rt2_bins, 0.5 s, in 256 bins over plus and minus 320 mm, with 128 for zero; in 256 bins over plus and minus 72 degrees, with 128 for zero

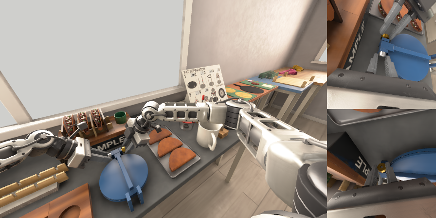R 505 -109 45, 26 48 -84, -95 -2 -30, 24. L 507 -24 38, -8 -71 -70, -99 -2 13, 21. Base. Head -32 30. Camera 115 -48 443, 73 -46 -50, -54 -84 0

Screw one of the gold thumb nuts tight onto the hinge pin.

0 128 128 128 128 131 128 222 128 128 128 130 82 128 222 128 128 128 128 128
